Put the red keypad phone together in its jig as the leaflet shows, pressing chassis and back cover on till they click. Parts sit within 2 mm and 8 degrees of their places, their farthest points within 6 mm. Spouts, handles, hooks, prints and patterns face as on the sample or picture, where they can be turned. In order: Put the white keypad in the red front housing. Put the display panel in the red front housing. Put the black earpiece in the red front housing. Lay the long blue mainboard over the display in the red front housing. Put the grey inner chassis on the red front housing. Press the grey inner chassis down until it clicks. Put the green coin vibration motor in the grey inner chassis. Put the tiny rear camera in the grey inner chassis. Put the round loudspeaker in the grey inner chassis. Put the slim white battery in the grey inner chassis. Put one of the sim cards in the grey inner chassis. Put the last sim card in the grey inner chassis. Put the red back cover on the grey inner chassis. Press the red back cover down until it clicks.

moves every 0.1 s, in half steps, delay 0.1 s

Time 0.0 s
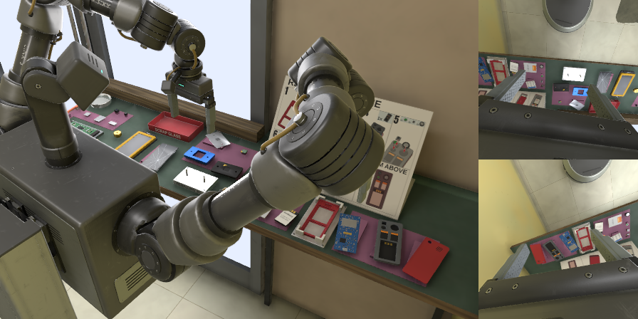C538 R545658424500600500422500562110e526586363 L467658485500600500422500562110e400572493

hold
B499500503
B498500512
B496500525
R498498502 L496500502 B493500538
R496498504 B491500549
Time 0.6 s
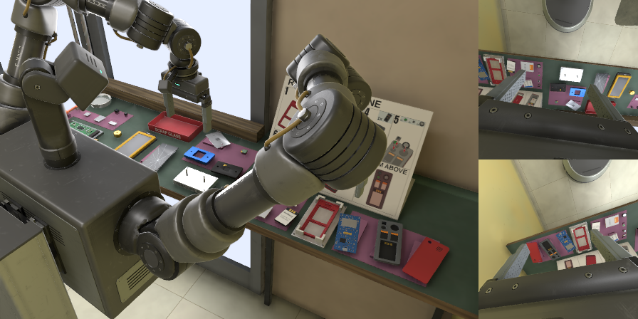C538 R544658429500600500419500559110e527586366 L464658487500600500419500559110e397572492

B489499558
R496498502 B488499566
B486499572
B486499576
B485499580
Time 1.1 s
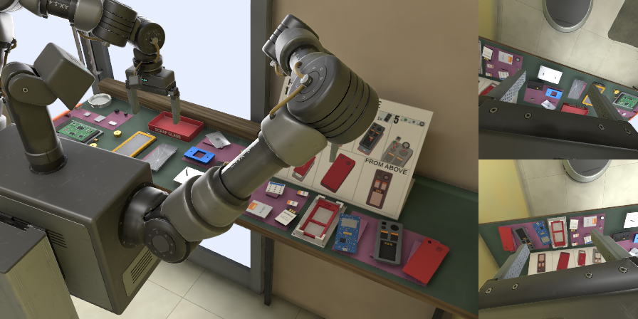C538 R532658456500600500408500538110e531586389 L441658494500600500408500538110e376572484

R498500500 L498498500 B485499580
B485499580
B486499575
L500500498 B487499570
B488499563
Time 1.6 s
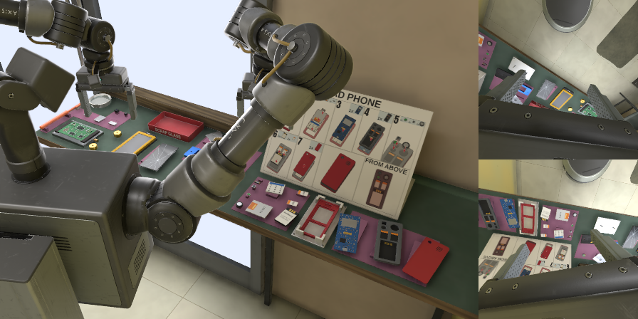C538 R511658484500600500401500511110e528586420 L412658494500600500401500511110e353572467

B490499553
B492499543
R504500498 L502500500 B494500532
B496500520
L504500500
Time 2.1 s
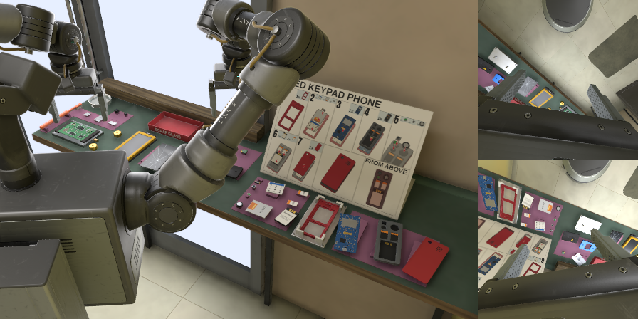C538 R495658496500600500400500494110e522586438 L396658490500600500400500494110e341572452

hold
hold
R502500500
hold
L498500500
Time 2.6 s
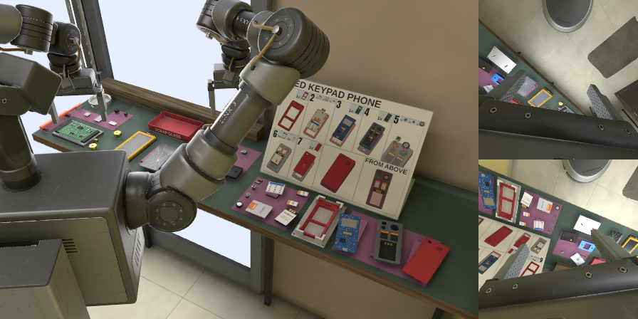C538 R495658497500600500400500494110e521586439 L396658490500600500400500494110e341572451

hold
hold
hold
R502500500500496500500
R504500500500492500500e492492492
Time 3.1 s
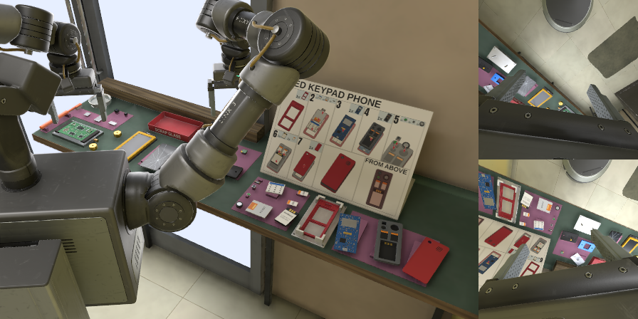C538 R495658496500600500400500494110e521586439 L396658490500600500400500494110e341572451

R510502502500478500500e487486489
R518506501500462500500e494490490
R526512503500448500500
R532520504500440500500
R536528506500434500500
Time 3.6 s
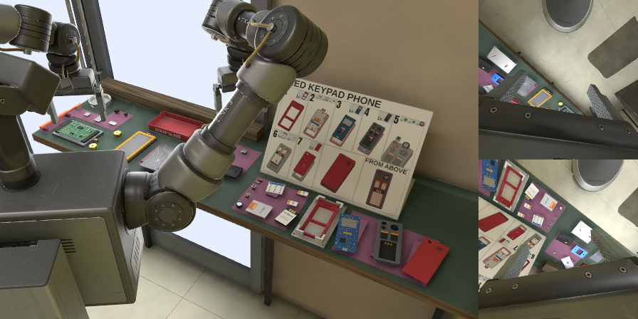C538 R499659497500600500407500464110e520584437 L396658490500600500400500494110e341572451

R536532504500430500500
R534536504500430500500
R534538502500430500500
R534544504502430498500
R534548504502432498460
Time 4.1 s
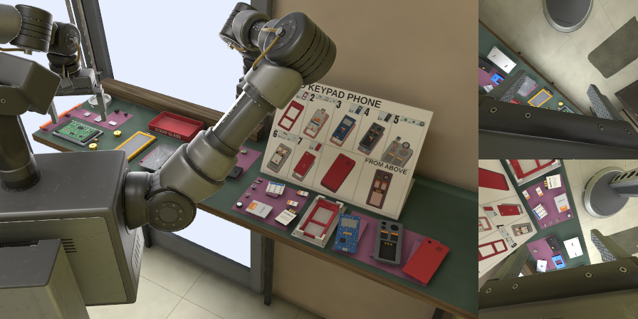C538 R508668498500600499444499417110e524588438 L396658490500600500400500494110e341572451

R534550504500432500460
R536552504500432500460
R534556504500432500462
R534560504500430500500
R534562504500430500500
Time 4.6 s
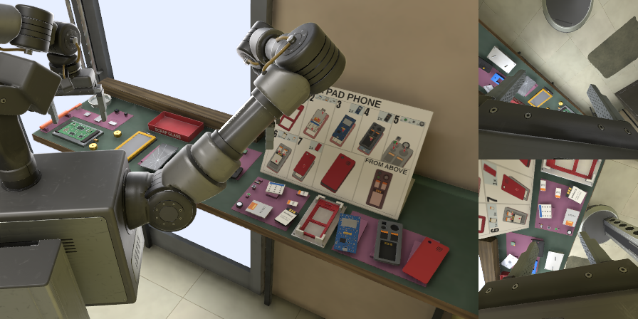C538 R517682500500600499501499400067e529594440 L396658490500600500400500494110e341572451

R534564504502432500500
R534568504502432500500
R534568504502432498500
R534572504500432498500
R534572504500434500500
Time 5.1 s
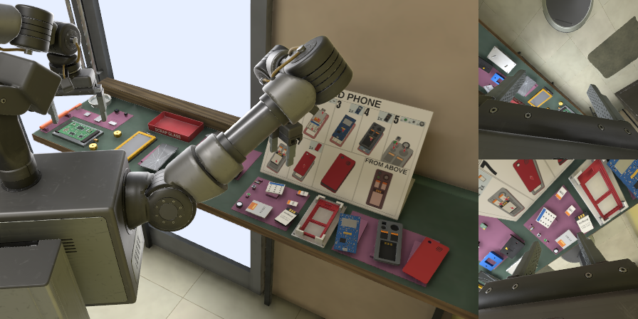C538 R526699501500600500558500418065e534602444 L396658490500600500400500494110e341572451

R530566503500442500500
R524554503502452500500
R514534501502468500500
R508516500502484500500
R502504500
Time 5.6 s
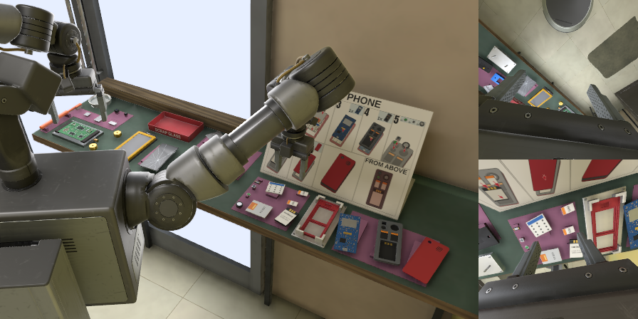C538 R532713502500600500586500449065e537609449 L396658490500600500400500494110e341572451

hold
hold
hold
R498500502500498500495
R494502504500496500500
R487510511500490500500
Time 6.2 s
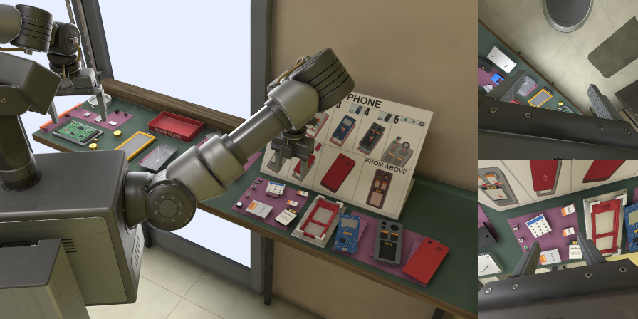C538 R533713502500600500586500450062e538609449 L396658490500600500400500494110e341572451

R479522517500486500500
R471542525498480498500
R468560532498478498500
R467568530500478500500
R473562525502482502500
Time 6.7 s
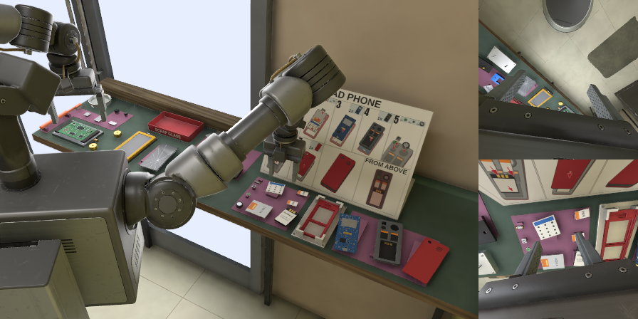C538 R527721507501600499593499462060e534612459 L396658490500600500400500494110e341572451

R485542515502488500500
R492522506
R496508502500498500500
R498502500
hold
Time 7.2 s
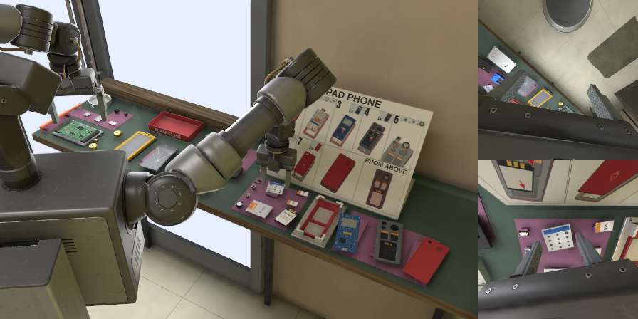C538 R523731510501600499596499471060e532618466 L396658490500600500400500494110e341572451

hold
hold
R500502498
R500504498
R500510500
R500514500502502500500
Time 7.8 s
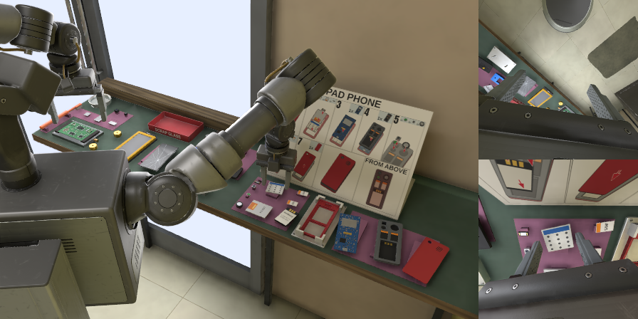C538 R523732510500600499596499471060e532618466 L396658490500600500400500494110e341572451

R500514500
R500510500
hold
hold
hold
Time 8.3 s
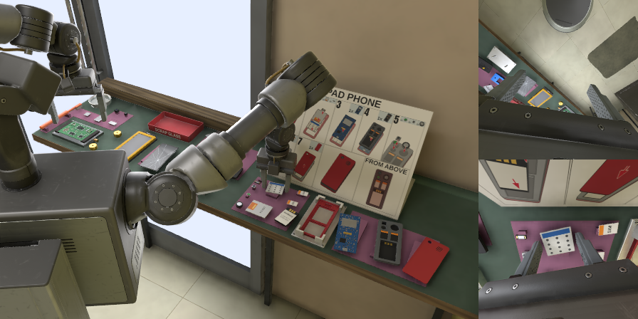C538 R523734510500600500595500470060e533620467 L396658490500600500400500494110e341572451

R500498500500500500489
hold
hold
hold
R498496498
R498490498
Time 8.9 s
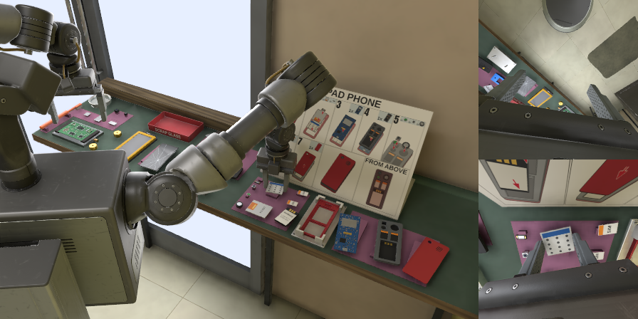C538 R523734510500600500595500470050e533620467 L396658490500600500400500494110e341572451

R500478498
R504466494
R513466477500502500500
R526478453500508500500
R541490430500512500500
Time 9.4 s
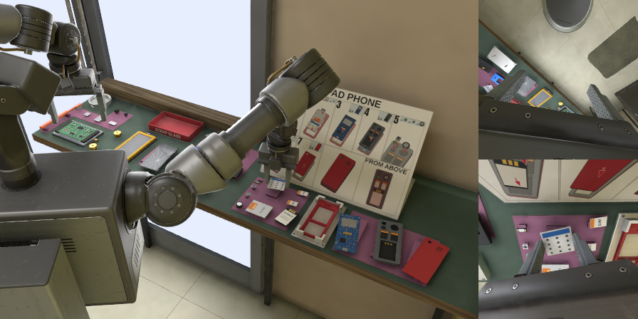C538 R525728507500600500595500469050e534616463 L396658490500600500400500494110e341572451

R550498413500514500500
R553500403500514500500
R553500401498514500500
R553500403498514500500
R551500405498516500500
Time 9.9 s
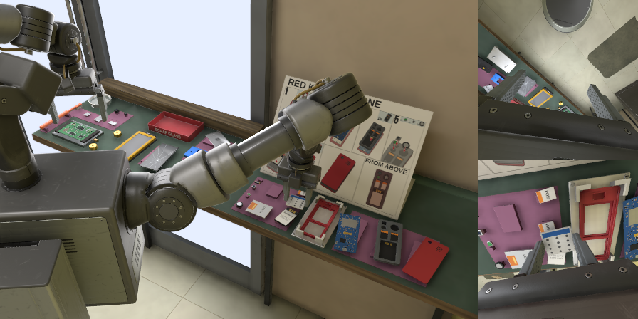C538 R538727485500600500591500458050e546618440 L397658490500600500400500494110e341572451

R546506416500514500500
R537514434500510498500
R522518459
R511516483498502500500
R504510496
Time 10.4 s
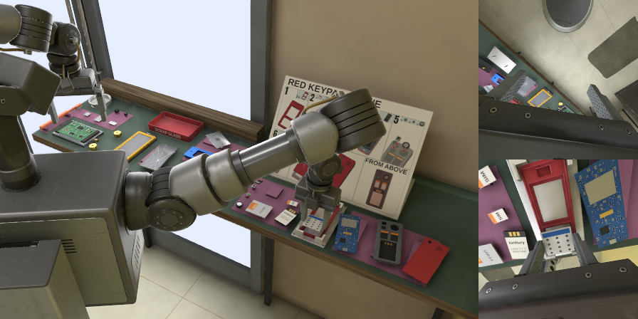C538 R547730469500600501587500450050e548617424 L396658490500600500400500494110e341572451

R500506500
hold
hold
hold
R498502500
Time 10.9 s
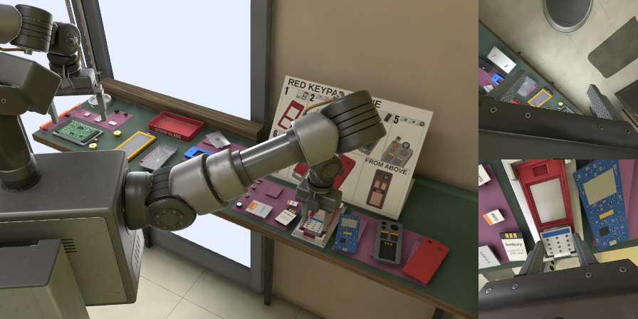C538 R548731469500600500586500450050e549618424 L396658490500600500400500494110e341572451

R498504500
R500510500500502498500
R500512500
R500512500
R500508500500500500505
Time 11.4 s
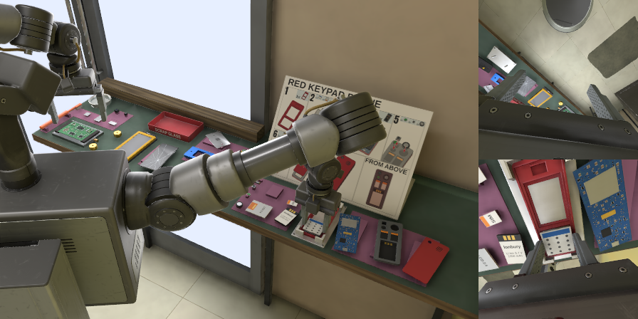C538 R547733469501600500586499449050e549619425 L396658490500600500400500494110e341572451

hold
hold
hold
R500500500
R500494500
R498484500
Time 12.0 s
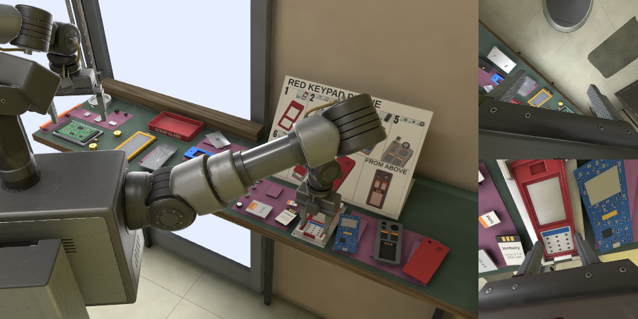C538 R548734469500600500586500449055e550620425 L396658490500600500400500494110e341572451

R496472500500502500500
R492464502500508500511e486468497
R479470511500526500500
R463484520500544500500
R451496526500558500500
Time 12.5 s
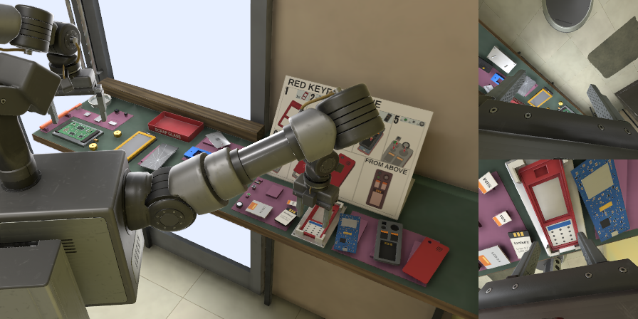C538 R545727470501600500579500439066e547615424 L396658490500600500400500494110e341572451

R445500531500566500500
R443502531500570500500
R441500531502570500500
R439500531502570500500e498514542
R439500531500572502500e492506548
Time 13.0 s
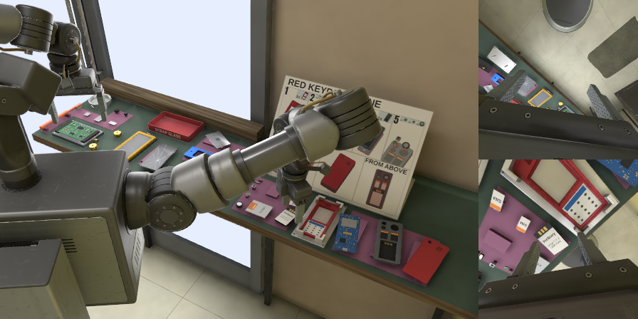C538 R531727477501600500532500405066e549620431 L396658490500600500400500494110e341572451

R441500531500572502500
R442498533500572500500
R443500531500570500500
R445502529502566502500
R453506522502554502500
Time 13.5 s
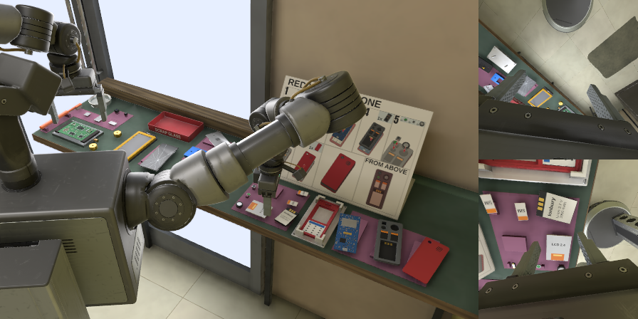C538 R516728485501600500471500404066e544620445 L396658490500600500400500494110e341573451

R467510518500540502500
R482512509500522500500
R494510504
hold
hold
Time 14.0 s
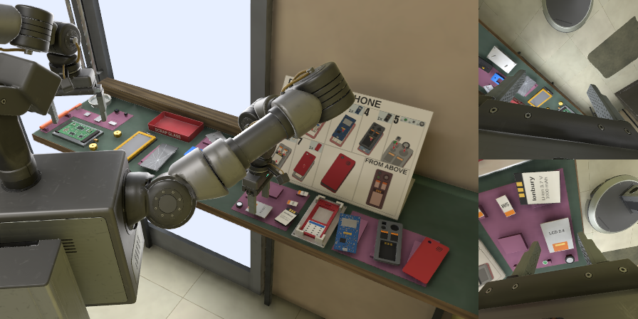C538 R510730488501600500449501414066e541619454 L396658490500600500400500494110e341573451

hold
hold
hold
R500504500500500500494
R500508500
R500512498
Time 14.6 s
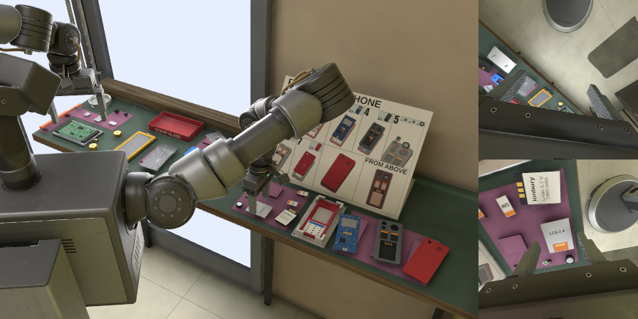C538 R510730488501600500449501414066e541620454 L396658490500600500400500494110e341573451

R500510498498500502500
R500508500
R498506502
R498508500
R498510500
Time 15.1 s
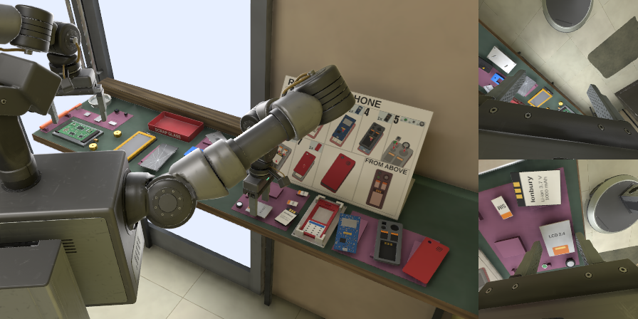C538 R510733488500600499449499414060e541621455 L396658490500600500400500494110e341573451

R500510498
R500506500502500500489
hold
hold
hold
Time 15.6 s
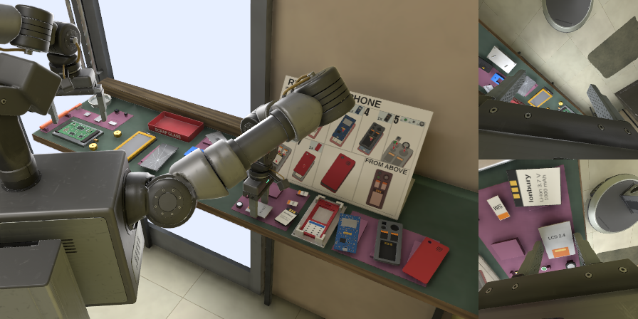C538 R510735488500600500449500414051e541623455 L396658490500600500400500494110e341573451

hold
R500492500
R500482500
R502470498500496500500
R508464498500490500500
R526472495498476500500
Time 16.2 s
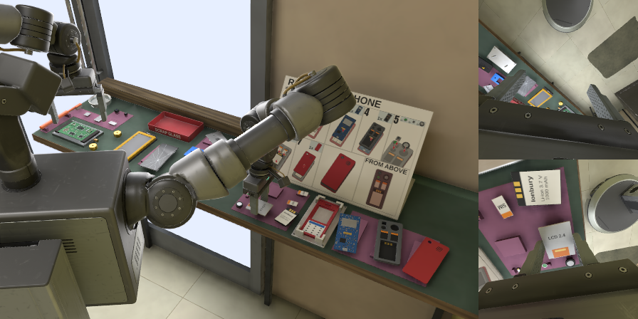C538 R510731488500600500450500413050e541621454 L396658490500600500400500494110e341573451

R544484494500458498500
R560496491500442500500
R568500491500432500500
R572500490500430500500
R570500489500430498500e510500465
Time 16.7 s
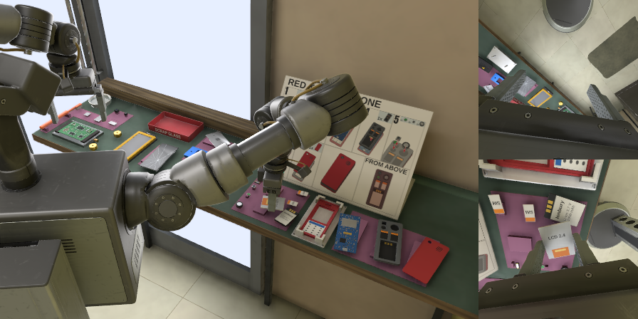C538 R522727486499600500487500401050e546621443 L396658490500600500400500494110e341573451

R568500489500430498500
R570498491500428498500
R570498491500428500500
R572500490500430500500
R570500489500430500500
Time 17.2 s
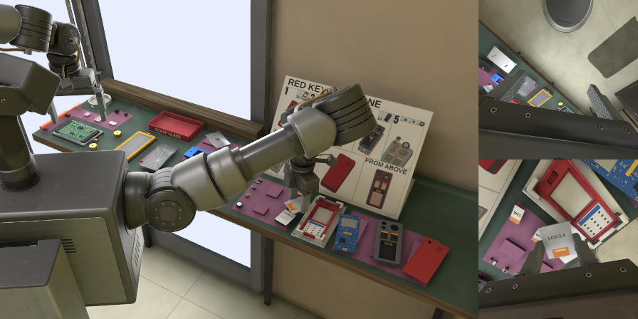C538 R539727484500600500547500412050e548621435 L396658490500600500400500494110e341573451

R568502489500432498500
R554508493500444498500
R538516494500460498500
R520518497500478500500
R508514500
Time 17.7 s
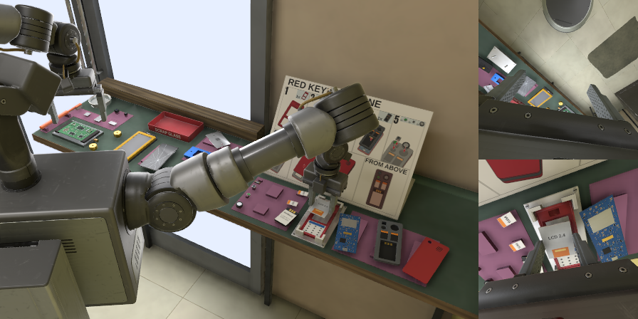C538 R554729482500600499584500446050e548620434 L396658490500600500400500494110e341573451

R500508500
hold
hold
hold
hold
R500502500
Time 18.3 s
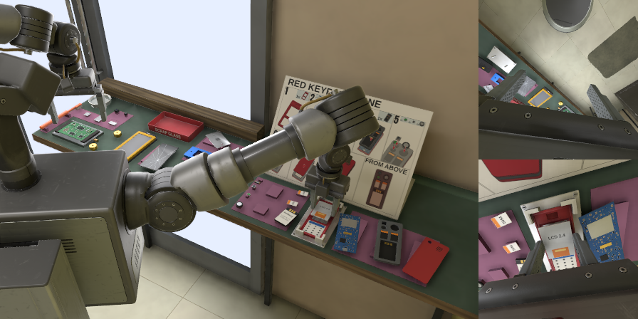C538 R555731482500600499586500449050e549622434 L396658490500600500400500494110e341573451

R500504500
R498510500
R498514500502500498500
R500512500
R500508500500500500505
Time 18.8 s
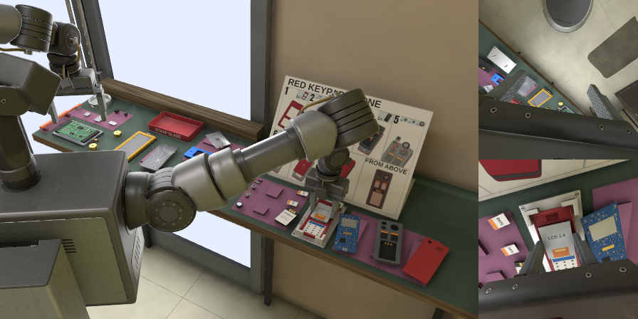C538 R555733482501600500586500449050e549623435 L396658490500600500400500494110e341573451

hold
hold
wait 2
R498494498
R498484498
R496472502
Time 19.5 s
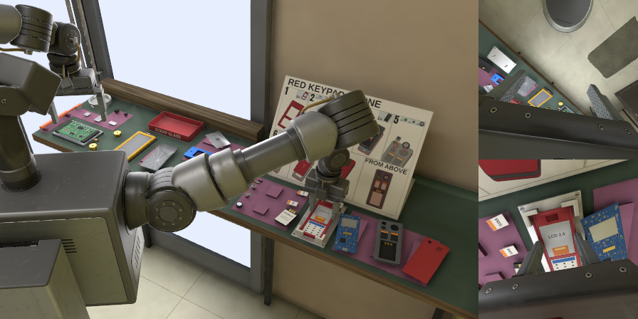C538 R555734482500600500586500449055e549624435 L396658490500600500400500494110e341573451

R490464508500500500472
R469472524e487478517
R446484543e486488537
R429496558e485496555
R419498566e479496567
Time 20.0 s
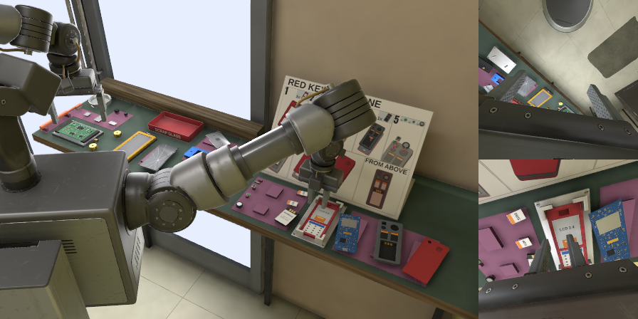C538 R549727486500600500586500449027e547619438 L396658490500600500400500494110e341573451

R415500570e470492576
R413498568
R413498568
R413498568
R413500568
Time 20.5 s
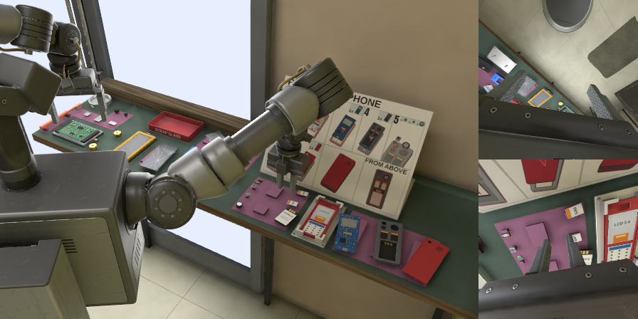C538 R528727503501600499586499449027e538617457 L396658490500600500400500494110e341573451

R419502566
R435510555
R454520536
R475520519
R492514506
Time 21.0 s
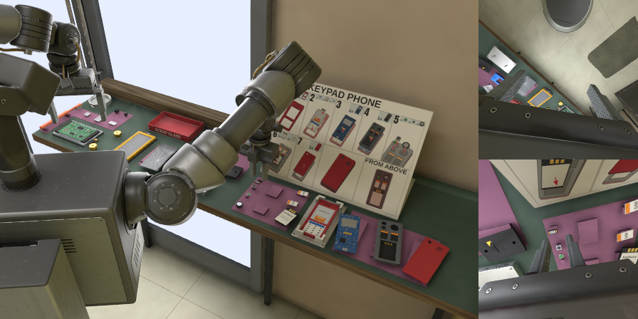C538 R510730518501600499586499449027e525617474 L396658490500600500400500494110e341573451

R500506500
hold
hold
R500500500
hold
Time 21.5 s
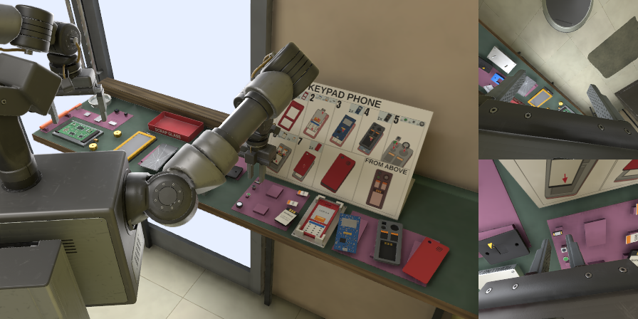C538 R509731518500600500586500449027e525618476 L396658490500600500400500494110e341573451

R500502500
R500506500
R500512500
R500522498
R500524500
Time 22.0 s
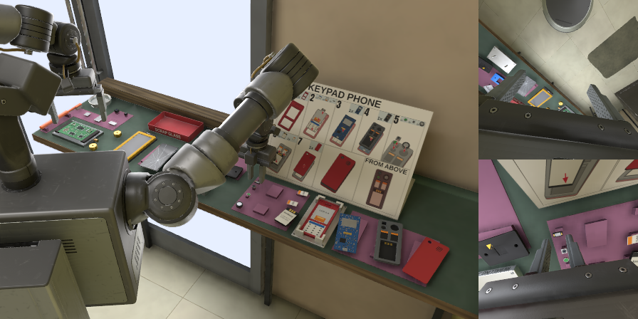C538 R509733518500600500586500449027e525619476 L396658490500600500400500494110e341573451

R500518500
R500508500
hold
hold
R500500500502500500489
